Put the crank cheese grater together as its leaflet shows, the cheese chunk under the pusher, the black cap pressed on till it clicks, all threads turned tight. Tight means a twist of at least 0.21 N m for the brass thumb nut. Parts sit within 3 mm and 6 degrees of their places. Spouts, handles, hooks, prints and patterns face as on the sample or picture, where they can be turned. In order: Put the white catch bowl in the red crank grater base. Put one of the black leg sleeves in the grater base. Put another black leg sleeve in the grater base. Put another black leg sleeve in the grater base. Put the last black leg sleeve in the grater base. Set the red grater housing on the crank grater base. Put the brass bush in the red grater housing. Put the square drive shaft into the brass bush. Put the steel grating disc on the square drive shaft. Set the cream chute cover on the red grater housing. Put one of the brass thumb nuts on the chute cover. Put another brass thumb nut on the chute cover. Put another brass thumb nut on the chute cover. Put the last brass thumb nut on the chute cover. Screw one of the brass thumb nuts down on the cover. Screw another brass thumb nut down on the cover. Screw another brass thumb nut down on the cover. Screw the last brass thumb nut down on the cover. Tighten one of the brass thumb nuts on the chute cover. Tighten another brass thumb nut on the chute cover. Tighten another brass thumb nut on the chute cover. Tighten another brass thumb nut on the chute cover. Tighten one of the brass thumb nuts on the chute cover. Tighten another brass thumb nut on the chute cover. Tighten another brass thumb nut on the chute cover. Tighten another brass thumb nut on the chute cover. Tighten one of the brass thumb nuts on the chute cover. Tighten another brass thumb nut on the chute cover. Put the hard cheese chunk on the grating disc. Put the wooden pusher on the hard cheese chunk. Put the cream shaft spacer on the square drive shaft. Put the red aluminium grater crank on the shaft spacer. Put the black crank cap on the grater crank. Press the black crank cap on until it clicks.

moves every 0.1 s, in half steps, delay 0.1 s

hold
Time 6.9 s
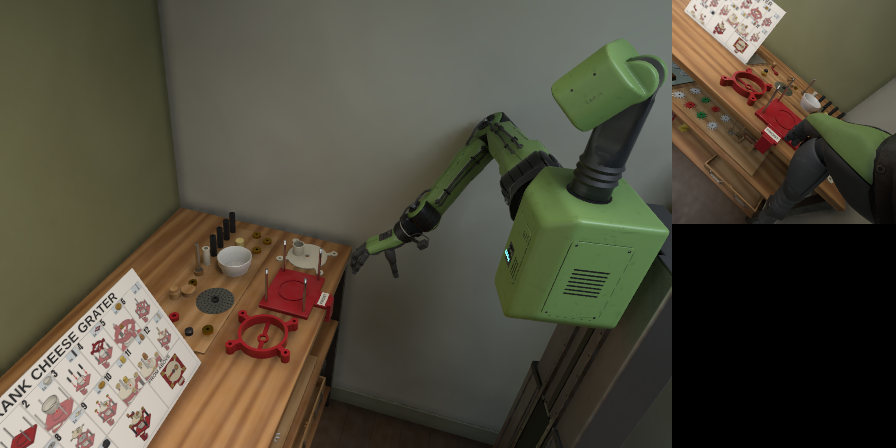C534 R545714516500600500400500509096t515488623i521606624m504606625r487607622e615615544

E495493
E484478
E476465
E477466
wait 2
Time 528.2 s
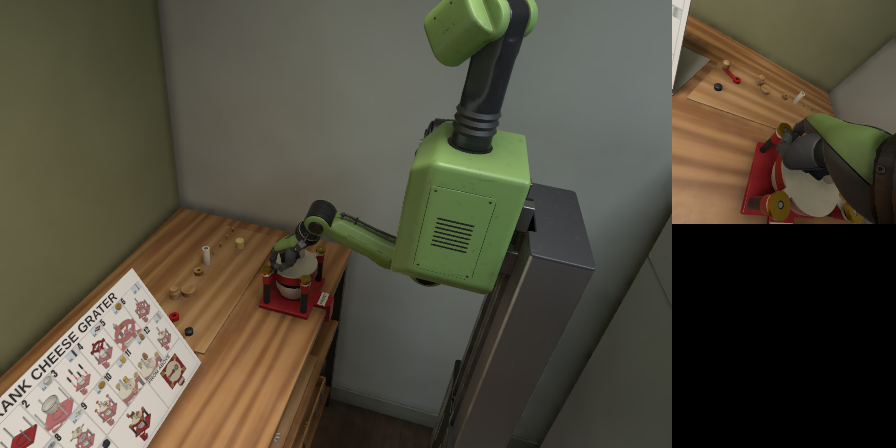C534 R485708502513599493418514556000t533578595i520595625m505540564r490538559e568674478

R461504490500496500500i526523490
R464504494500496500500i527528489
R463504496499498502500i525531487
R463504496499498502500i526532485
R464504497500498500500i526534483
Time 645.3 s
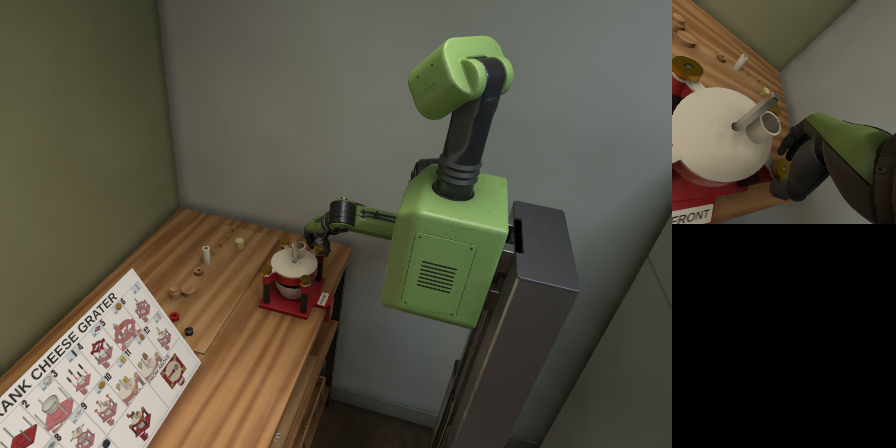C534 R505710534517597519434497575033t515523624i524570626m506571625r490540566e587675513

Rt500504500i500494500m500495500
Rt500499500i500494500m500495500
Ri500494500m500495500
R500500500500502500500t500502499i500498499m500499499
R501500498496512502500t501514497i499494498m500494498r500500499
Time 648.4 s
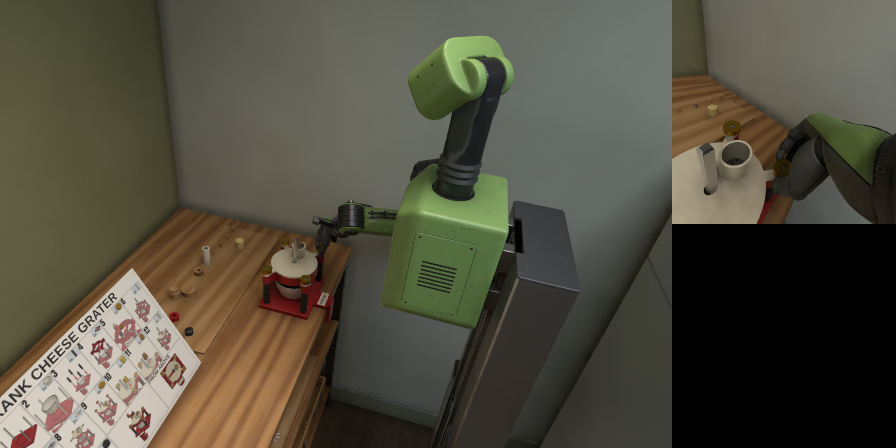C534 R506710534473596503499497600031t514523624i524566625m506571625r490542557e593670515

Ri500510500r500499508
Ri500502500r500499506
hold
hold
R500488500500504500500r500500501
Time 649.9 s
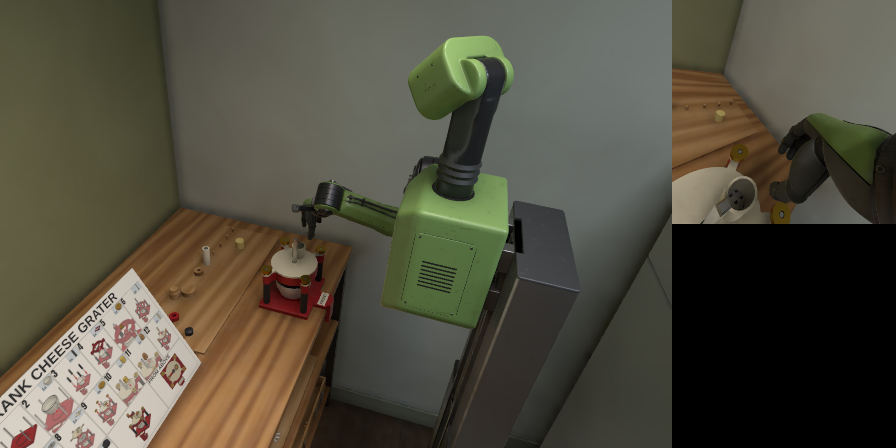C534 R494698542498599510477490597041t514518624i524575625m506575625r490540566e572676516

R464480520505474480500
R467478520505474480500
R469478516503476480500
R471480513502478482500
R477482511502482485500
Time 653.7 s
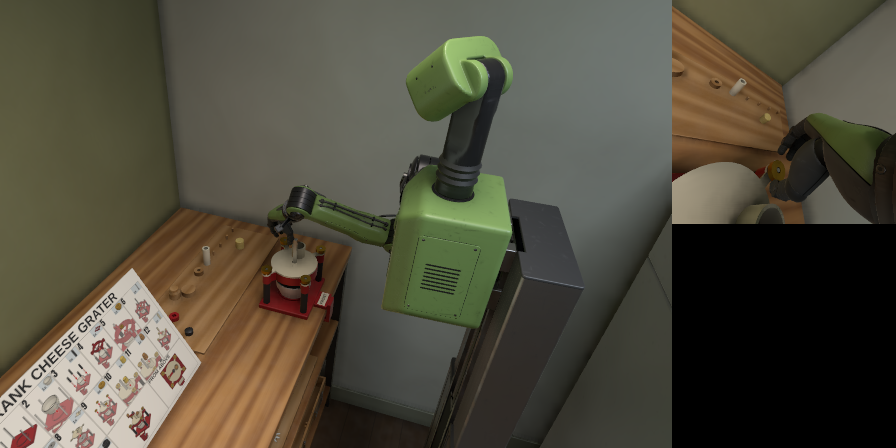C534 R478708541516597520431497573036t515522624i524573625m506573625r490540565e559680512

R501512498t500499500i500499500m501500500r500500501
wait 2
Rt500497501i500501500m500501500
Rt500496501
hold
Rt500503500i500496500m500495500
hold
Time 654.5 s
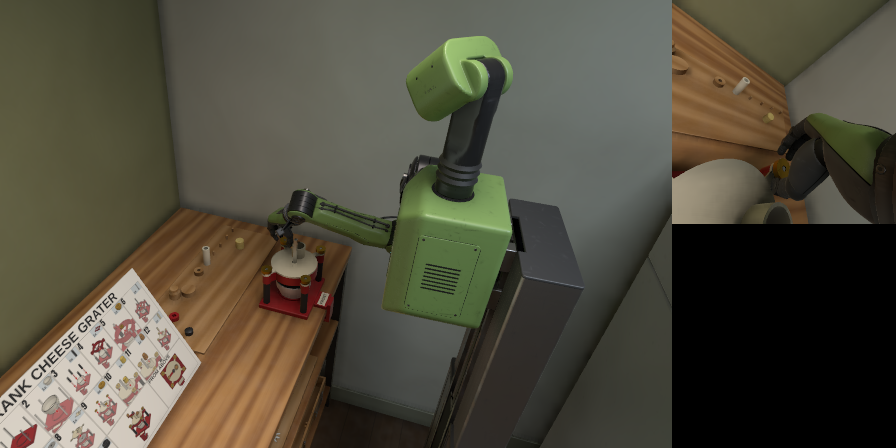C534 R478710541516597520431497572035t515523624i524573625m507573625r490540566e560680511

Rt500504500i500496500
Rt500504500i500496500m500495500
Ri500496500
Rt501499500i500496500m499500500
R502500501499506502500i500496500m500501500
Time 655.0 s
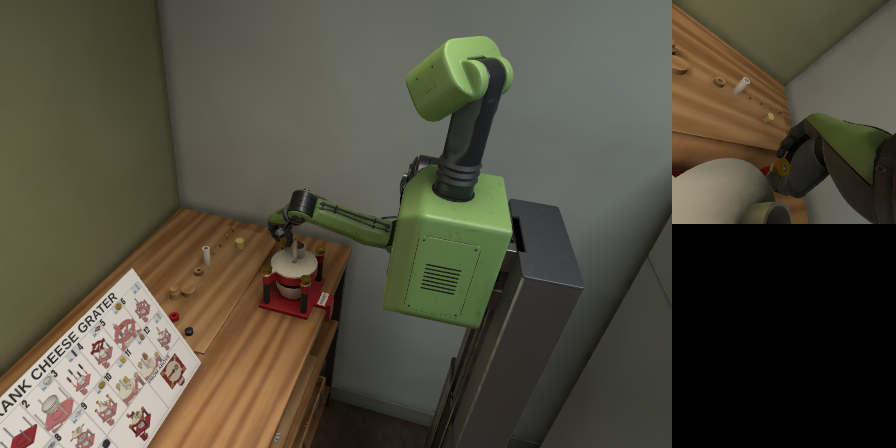C534 R478710541516597520431497572025t514527624i524566625m507567626r490540566e560680511

R502500504495518507500i500496500
R502500504492528511500t501504499i500498499m500497499
R502500504491530513500t501514497i499494498m500492497r500500497
R503500502491530513500t501515496
R503498502492530514500t502516496i498493498m499492497r500500497
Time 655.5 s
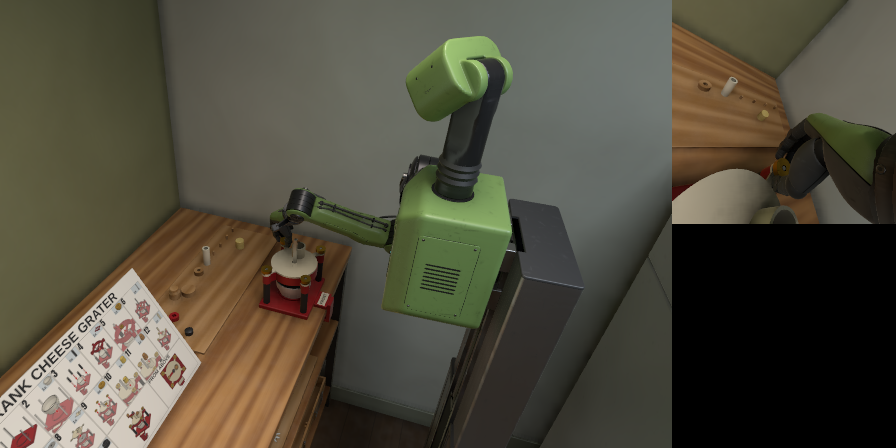C534 R478710541511599511446497584022t514527624i524563625m507567625r490540565e558680512

R502498504491530516500t503519495i498491498m499491497r500500497
R503498502493530517500t503520494i498490497m499490496r500500497
R503498502494530518500t502522493i498489496m500489496r500500497
R503498502494528518500r500500497
R504498501496526519500t502523492m500489496
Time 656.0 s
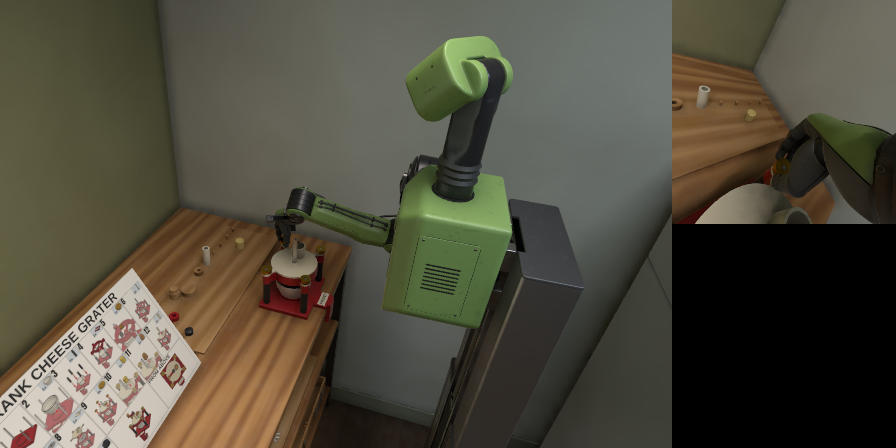C534 R478710542498600503472497596021t515528624i524562625m506566625r490540560e559680512

R506498502496526522500t503526491i498488496m500487496r500501497
R506498502497524525500t504529489i498487495m500486495
R507500500497522528500i498486495
R506500499496514522500t505530488r500501499
R503500500499506512500i497487495
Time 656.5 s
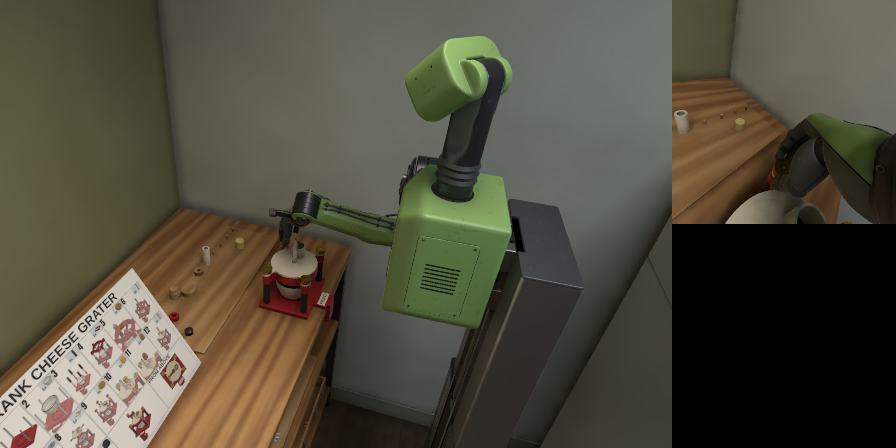C534 R479709542476597502494497600020t513529624i525562625m507566625r490541557e565679514

R502498501500502503500
Rr500501499
hold
Rt503516496i499493498m499493498
Rt500501500i501500500m500499500r500499501
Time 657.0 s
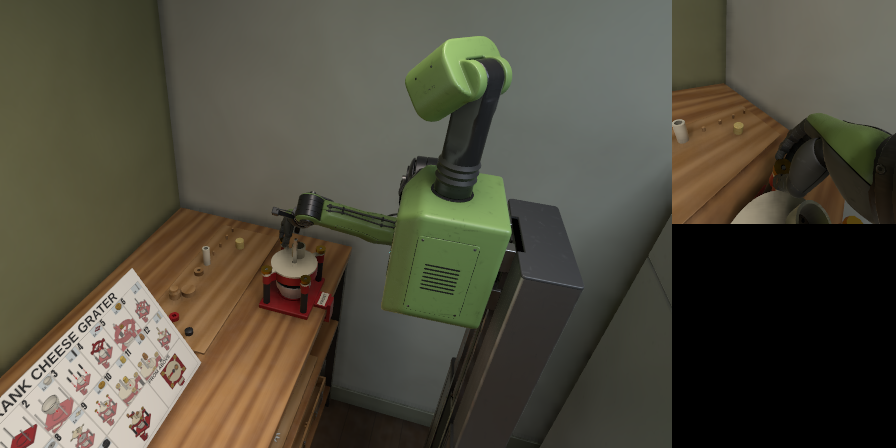C534 R479709542474597502496497600021t513528624i524562625m506566625r490543555e566678514

R501500498t500499500i500502500m500501500
R501500498t500498500i500503500m501503500
Rt500497500i499504500m500504500
Rt501493500i500509500m500508500r500499502
Rt501493500i499510500r500499505
Rt501495500i499507500m500503500r500499505
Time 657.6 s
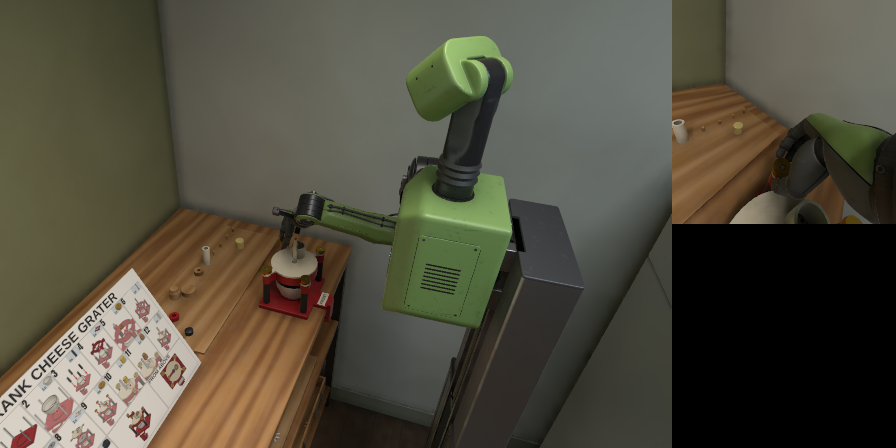C534 R479709542474597502496497600035t514522624i525570625m507573625r490541558e566678514

Rt501498500r500499506
Rr500500505
hold
Rr500500502
hold
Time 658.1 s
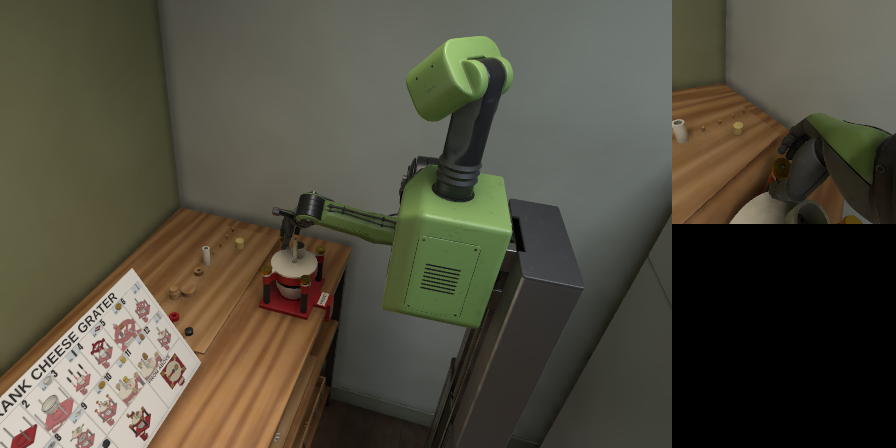C534 R479709542474597502496497600041t515518624i523575625m507574625r490540566e566678514

hold
R497500500501492488500t500503500i500499500m500499500
R496500499502484477500t501509499i500496500m500496500r500500498
R494498498503480472500t500504500i500498500m500499500r499500500
R496500499503476475500t501509498i500495499m500496499r500500498
R496500499505474479500t500496500i500501500m500501500r500500501
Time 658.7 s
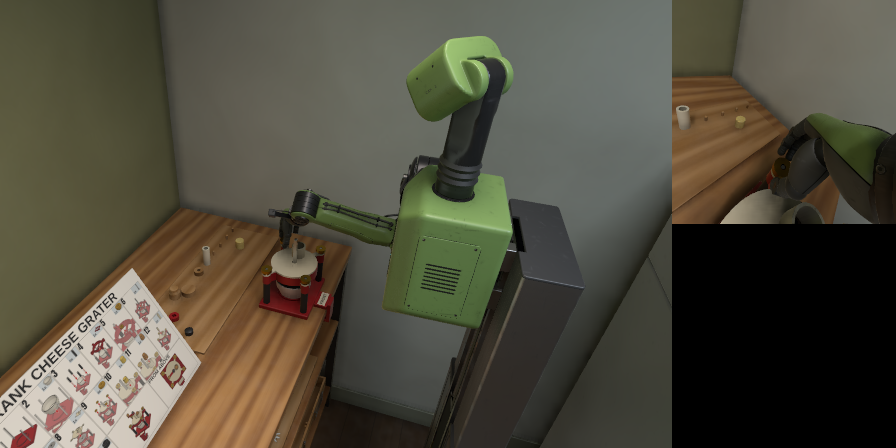C534 R478709542489599502484497599033t515524624i523572625m507572625r490540565e560680513

R498500499505474479500i500501500
R497498498506472482500t499494501
R497500498507470483500
R497500498507470483500
R497500498506472485500
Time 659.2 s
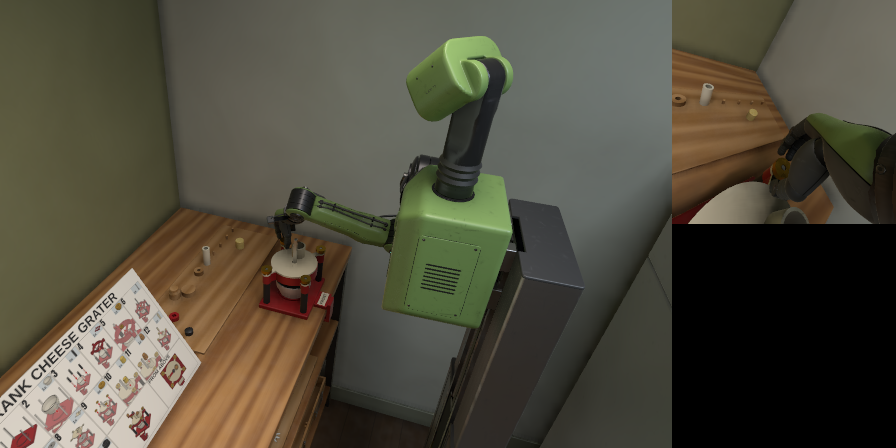C534 R478709541506600507458496591037t515520624i523572625m507573625r490540566e558680512

R498502496508470486500t500501500
R498502496509470487500
R500502497509470487500
R500502497510472490500
R501502498506482495500
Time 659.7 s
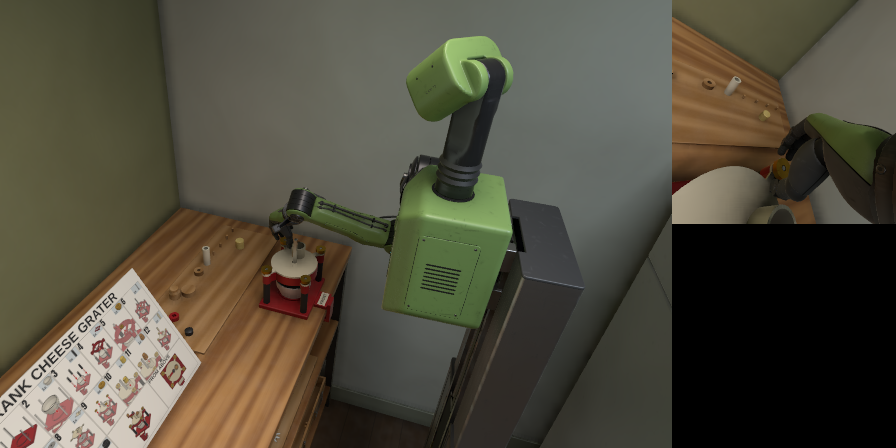C534 R478709541516597518435497576036t515521624i523573625m507573625r490540566e560680512

Rt500499500
hold
hold
Rt500504500i500496500m500496500
hold
Ri500496500m500496500
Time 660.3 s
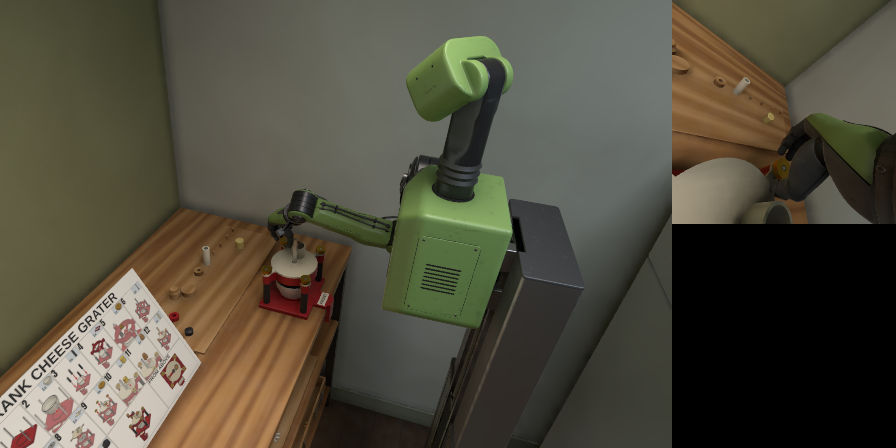C534 R478709541516597520430496572033t515522624i523571625m507571625r490540566e560680512

Rt500504500i500496500m500496500
Rt500504500i500496500m500496500
R500502503500502500500t500504500i500496500m500501500
R500500503495514504500t501501500i500496500m500501500
R500500503491526509500t501506499i500498499m500496499
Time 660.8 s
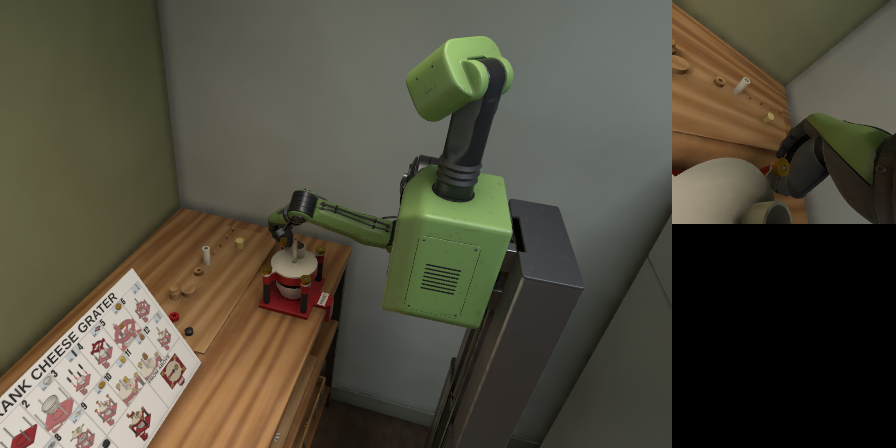C534 R478710541516597520431497573026t514526624i524565625m507568625r490540566e559680512

R502500504491530513500t502516495i499493497m499490497r500500498
R502500504492530514500t502518495i499493498r500500497
R502498504492530514500t503520494i499492498m499491497
R502498504492530514500t504522493i498491497m500490496r500500497
R504498505493530517500t504524492i498490497m500488496r500500497
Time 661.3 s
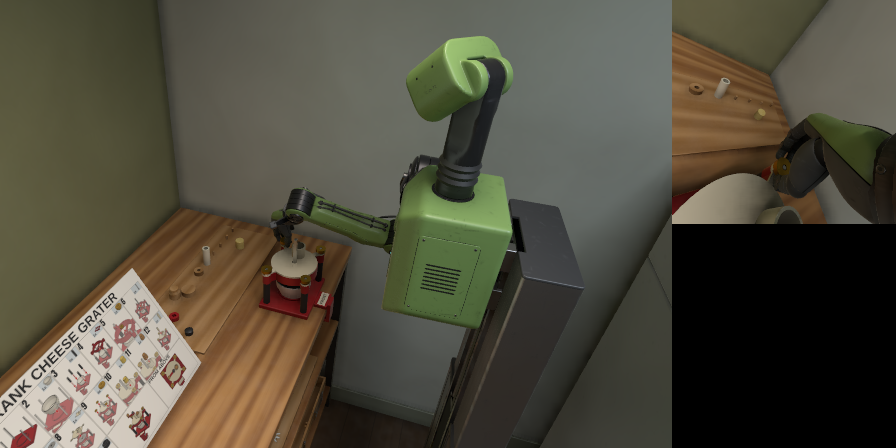C534 R478710541509599509452497587021t514529624i524563625m506566625r490540563e558680512

R505498503493530517500t505526490i498489496m500487494
R505498503494530518500t505528489i498489496m499486494r500501497
R505498503494528518500
R508498503495526521500t506527489r500501497
R508500503495526524500
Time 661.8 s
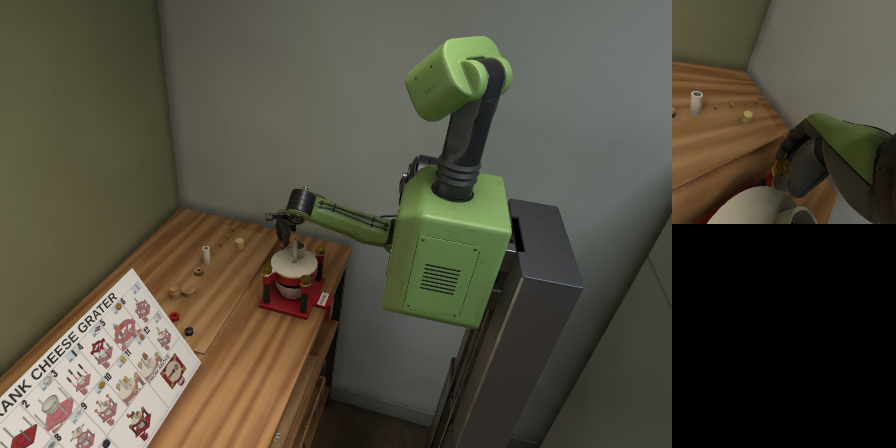C534 R478710541493600502479497598019t513530623i523562624m506566624r490541559e560680512

R509500501496524526500
R509500501499520526500r500501499
R508500503498512516500
R506500502
hold
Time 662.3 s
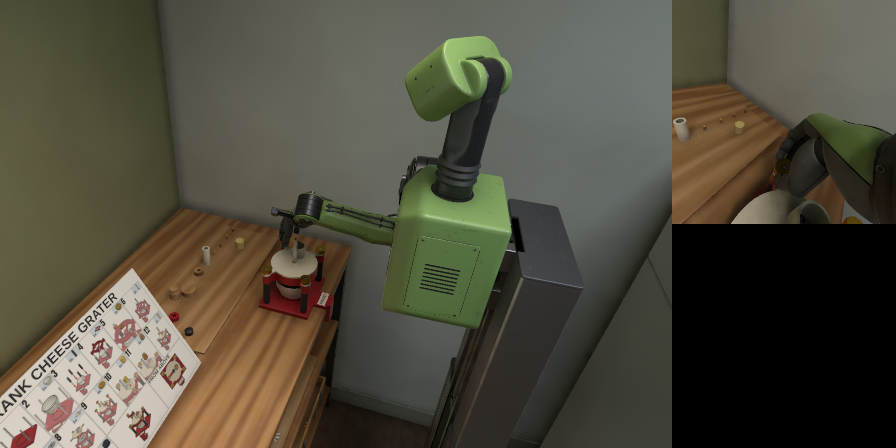C534 R478709541475597502495497600019t513530623i523562624m506566624r490542557e565679513

hold
Rt503514496i499495498m500493497
Rt499500500i500501500m500499500
Rt500499500i500502500m500501500
R504500501500500500500t500498500i500502500m500503500
Rt500497500i500503500m500504500
Rt500492500i500508500m500508500r500499502
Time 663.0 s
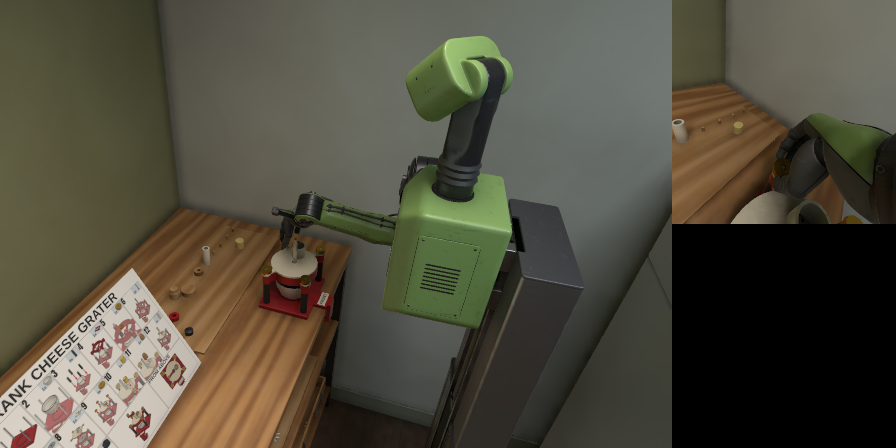C534 R479710542474597502496497600025t513526624i524565625m506568624r490542556e566678514

Rt501491500i500510500m500505500r500499505
R498498499t502494501i500507501r500498506
Rm500501501r500499506
Rt501500500r500499504
R500500500t500501500r500500503
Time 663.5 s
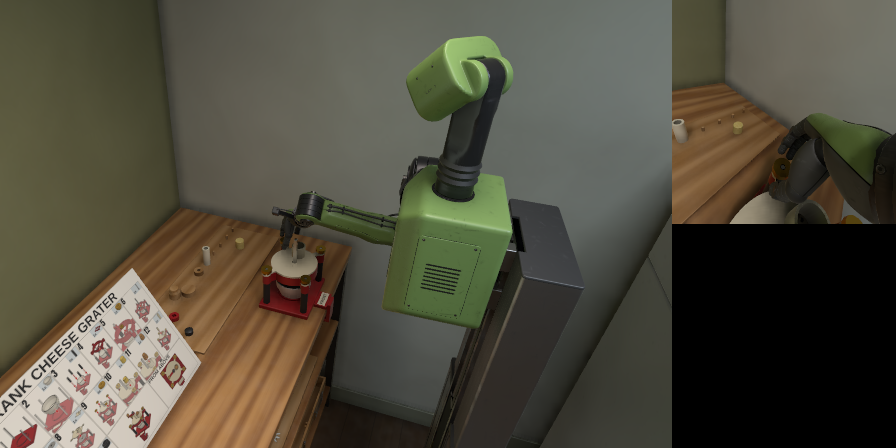C534 R479709542474597502496497600042t515518624i524575625m506575625r490540563e566678514

hold
hold
R499500502501492488500t500503500i500498500m500498500
R497500500502484477500t501508499i500495499m500496499r500500499
R494500498503480475500t501514498i499493499m500493498r500500497
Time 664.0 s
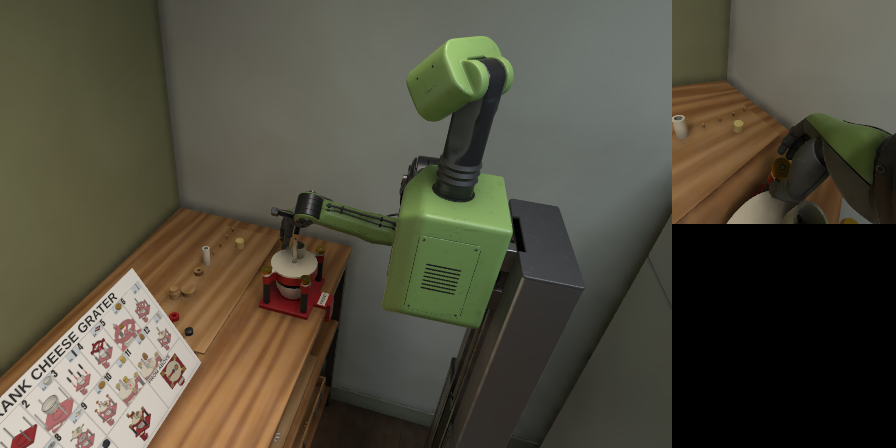C534 R479709542482598502490497599036t515522624i524573625m506573625r490540565e563679513

R494500498503476475500t500499500i500501500m500499500r500500501
R496500499505474476500i500503501m500502501
R497500500505474479500t499492501r500500502
R497500500506472482500t500497500i500501500
R497500498507470483500
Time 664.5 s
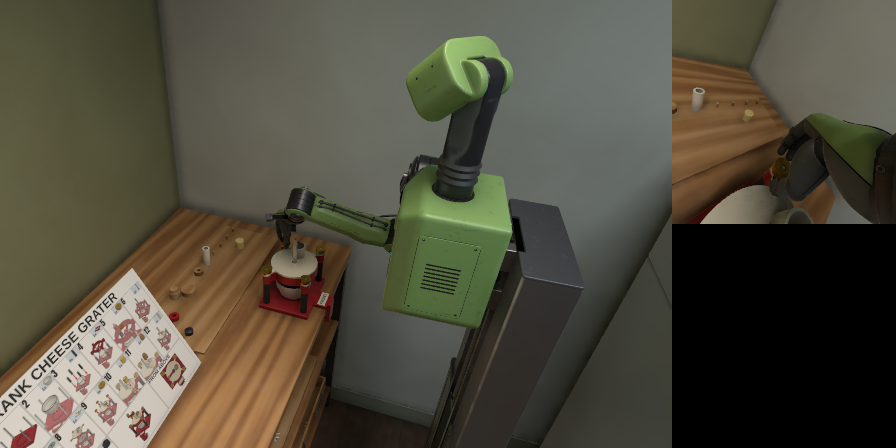C534 R478710542501600503469497595037t515521624i524573626m506573625r490540566e559680512

R498500496506470485500t499499500
R500502497508472486500
R500502497508470486500
R500502497509470487500
R500502497509470487500
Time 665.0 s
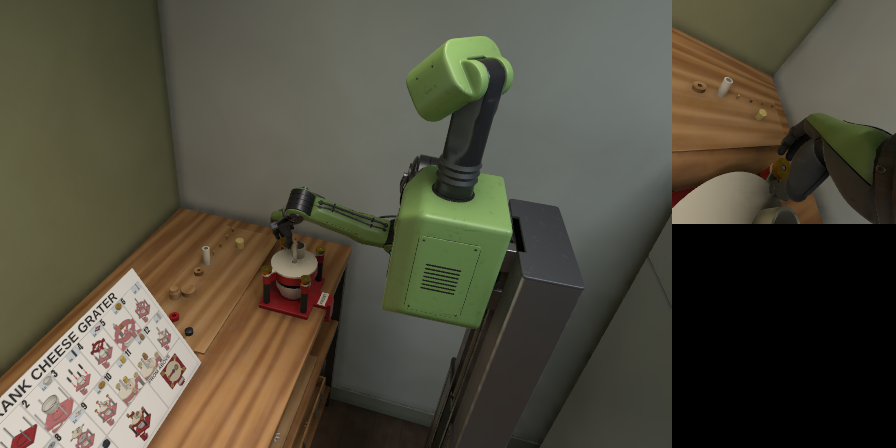C534 R478709541513598514441497581037t515520624i524573625m506573626r490540566e559680512

R501502498509472487500
R501502498506482492500
R500502500
hold
Rt500500501
Rt500503501i500496500m500495500
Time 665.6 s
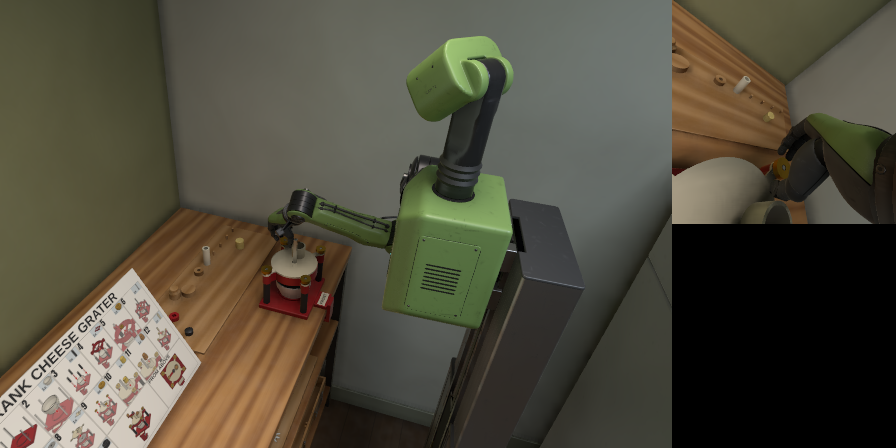C534 R478710541517596520431497572037t514520624i524573625m506573626r490540566e559680511

R500502500500500503500t500505500i500495500
Rt501506500i500495500m500494500
R500502503t501507500i500495500m500494500
Rt502507500i500495500m500499500
Rt501507499i500495500m500500499
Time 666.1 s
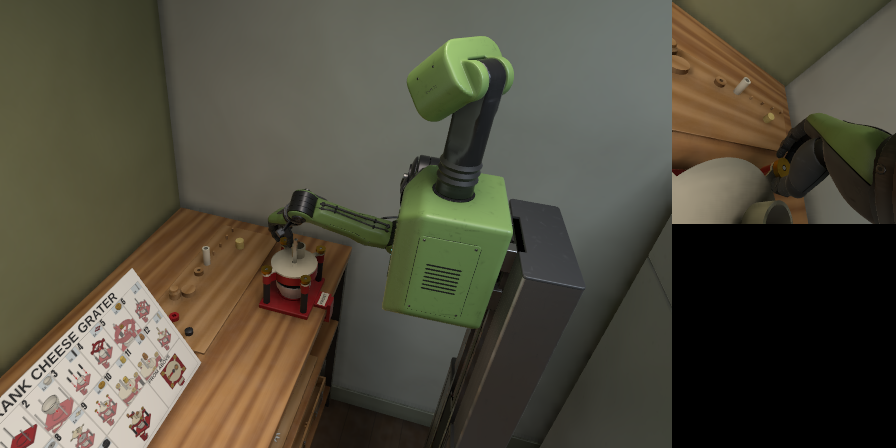C534 R478710541516597520430497572025t514526625i524565625m507567626r490540566e560680511

R502500501499502502500t501504499i500495500
R502498501495514507500t502512497i499495499m500492498r500500499
R502498504492524511500t503521494i498491497m499487496r500500497
R501498506491530513500
R502498504491530513500t506523492i498490496m499488495r500500497
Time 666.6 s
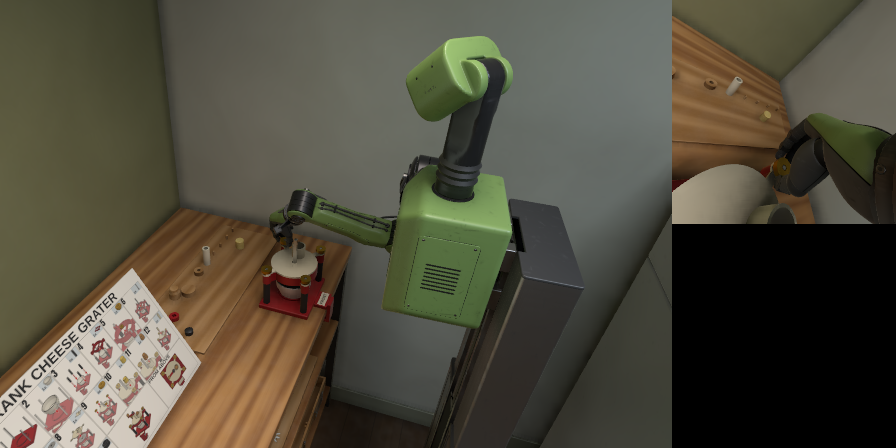C534 R478710541512598514442496581021t510528624i524563625m506565625r490540564e559680512

R502498504491532513500t509527491i498489496m500488496r500500497
R503496502491532516500t511529489i498487495m500487495
R502496501493530517500t513532488i497485495m500487495r500500497
R502496501494530518500t514531488
R502498501494530518500t514530488r500501497
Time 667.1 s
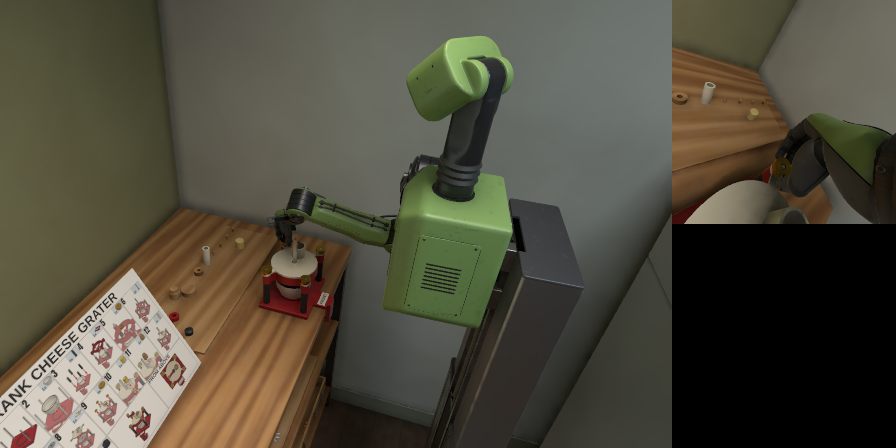C534 R479710542501600504467496594019t508530624i524563625m507564625r490540559e559680512

R502498501495528521500t515530488m499486494
R503498502496526522500
R503498502495526524500t517530488i498485494r500501498
R502498501496524526500
R502498501496520526500t518530488r500501499
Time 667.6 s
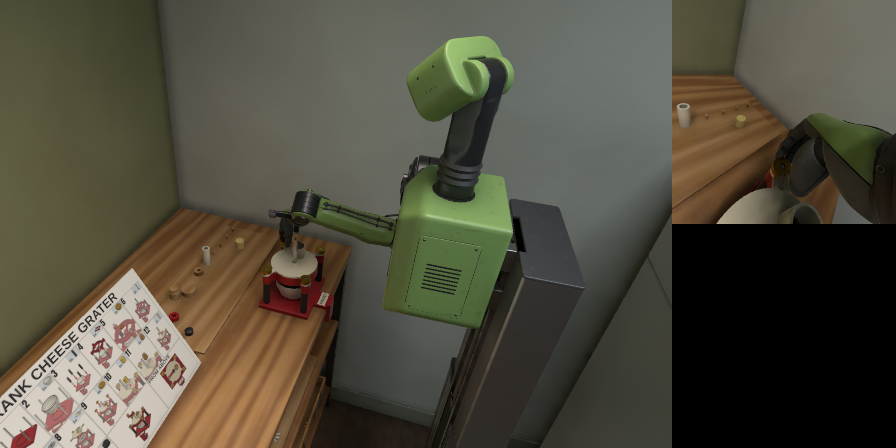C534 R479710542481598502491497600018t507531623i525563625m507565625r490542556e564679513

R502498501497512518500
R499498502500504507500t520529488i496484494r500501500
hold
Rt521529487i496483493m498485493
Rt514523492i497487495m498488495
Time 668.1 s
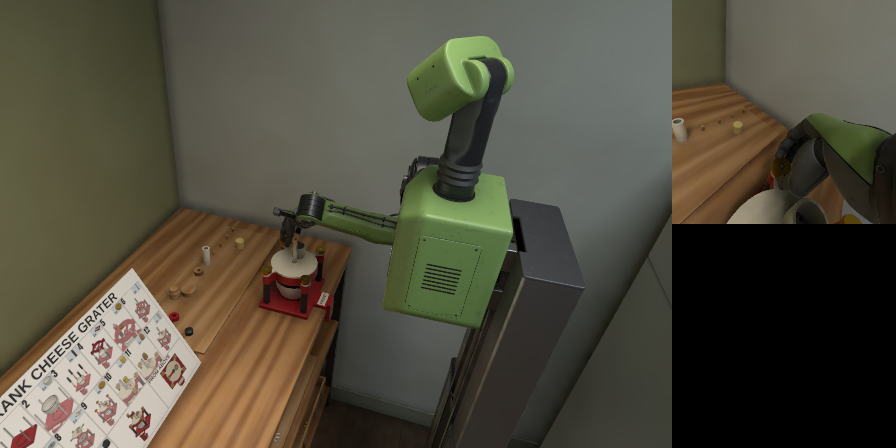C534 R479710542474597502496497600018t508531623i524564625m507565625r490543556e566678514

Rt506508499i499495499m500496499
Rt499500500i500501500m501501500
Rt500498500i501502500m501502500
Rt501497500i500503500m501503500
Rt502496500i500504500m500504500
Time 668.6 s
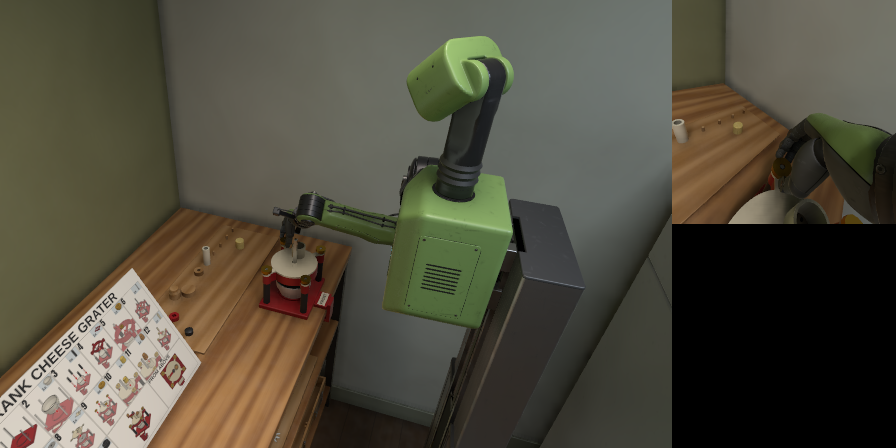C534 R479709542474596502496497600023t506528623i525566626m507567625r490543556e566678514

Rt506489501i500509500m500509500r500498504
Rt508489501i500507500m499506500r500499505
R500500500t508492501r500499505
Ri499501500r500499505
Rt502501500r500499505
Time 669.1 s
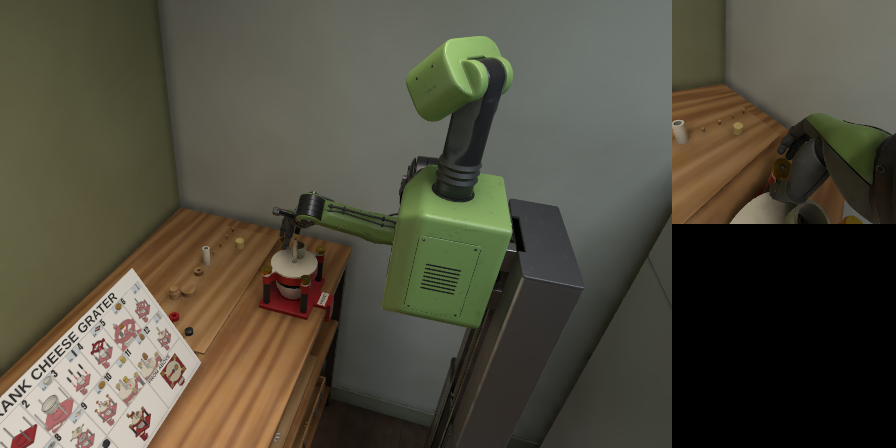C534 R479709542474596502496497600043t515517624i524574626m507575625r490541562e566678514

Rt500502500r500499504
hold
hold
R497500500501492488500t500502500i500498500m500498500
R496500499502484477500t500507499i500495499m500496499r500500499
R493500500503480472500t500503500i500498500m500498500r500500499
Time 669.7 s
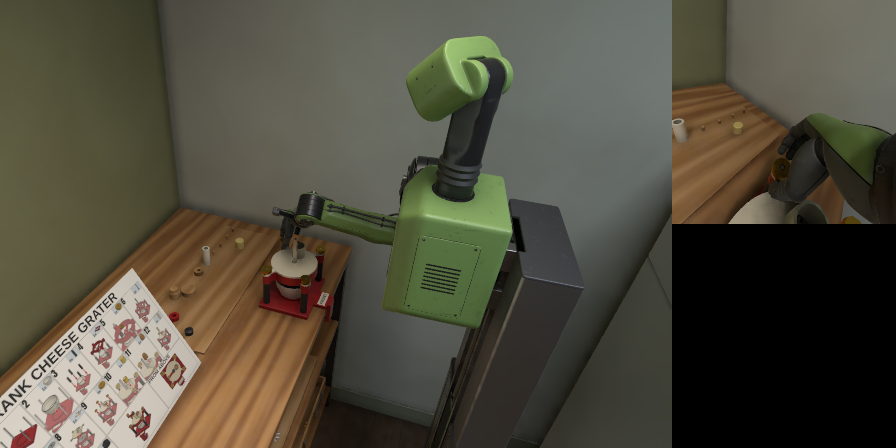C534 R479709542477597502494496600040t515519624i524574626m506574625r490540566e565679514

R493500500503476475500t499500500i500501500r500500501
R496500499505474479500i500502500m500501500r500500501
R498500499505474479500
R498500499506472482500
R498500496507472483500
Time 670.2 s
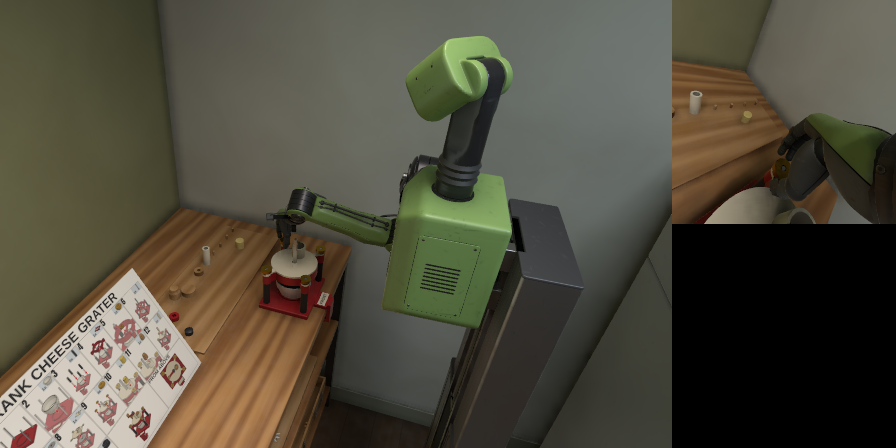C534 R478710542500600504469497595036t515522624i524573625m506573625r490540566e559680512

R498500496507470483500
R497502498509470484500t500498500
R498502499508470486500
R500502497509470487500
R501502496509470487500t499499501
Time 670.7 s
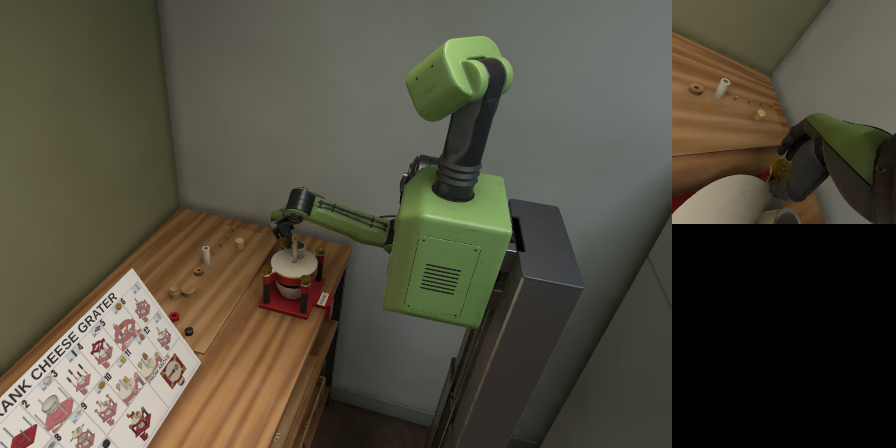C534 R478709541512598513444497582037t515521624i524573625m506573625r490540566e559680512

R500502497510472490500
R501504498506482495500
R502504501
hold
hold
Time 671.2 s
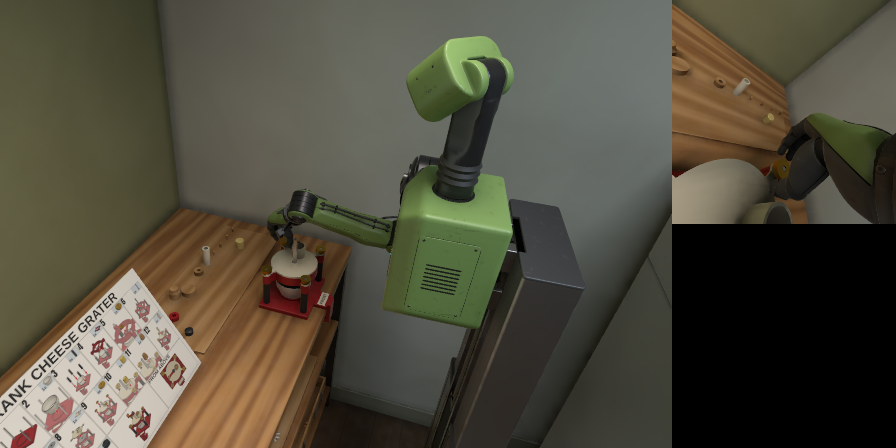C534 R478709541516597520430496572037t515521625i524573625m506573625r490540566e560680512

R503504502t500506500i500496500m500496500
R503504502500502500500
Ri500496500m500496500
R502504504t501506499i500496500m500496500
Rt501506499i500496500m500496500
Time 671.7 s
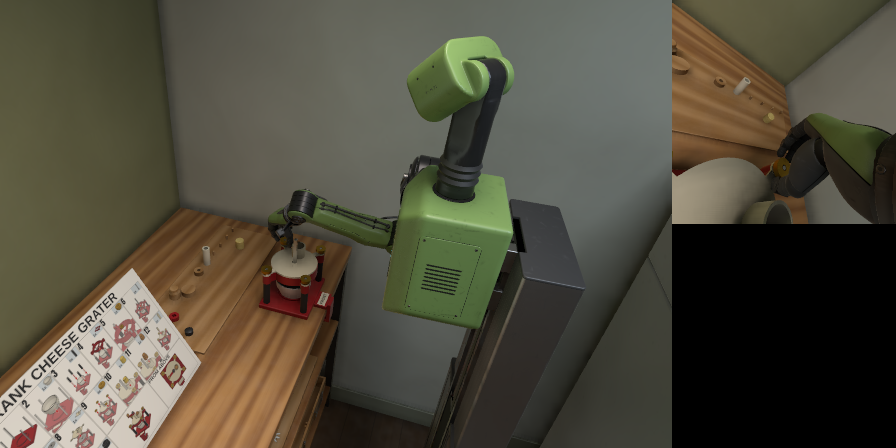C534 R478709541516597520431497572028t514525625i524568625m506568625r490540566e560680511

R502504504500502500500i500496500m500501500
R502500504497514505500t501505500i500496500m500501500
R500498503493526510500t501504499i500499500m500497499
R499498504491530513500t502516495i499493497m499491497r500500498
R499498504491530513500t505527490i498487496m499486495r500500497
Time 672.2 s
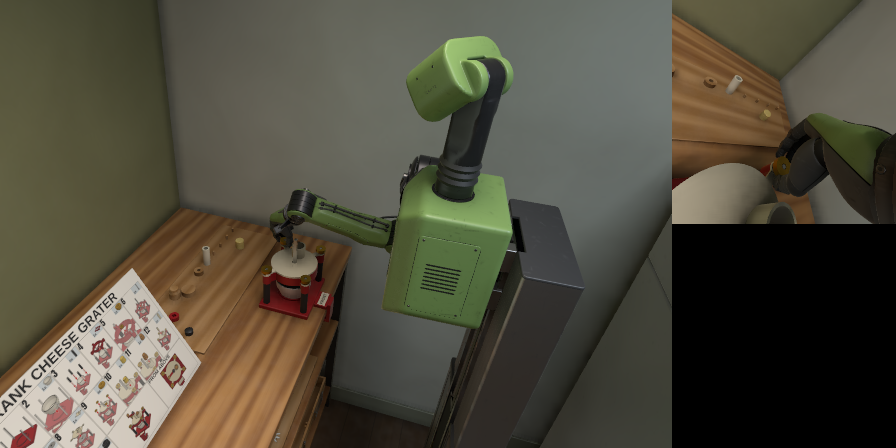C534 R479710541514598514440497580024t512528624i524565625m507567625r490540566e559680512

R502498504492530514500t508531488i498486496m499486495r500500497
R500496503493532517500t510531488i497486496m500487495r500500497
R503496502493532517500t512531488m500487495r500500497
R503496502493530517500t515530488i496486495r500500497
R502496501494530518500r500500497
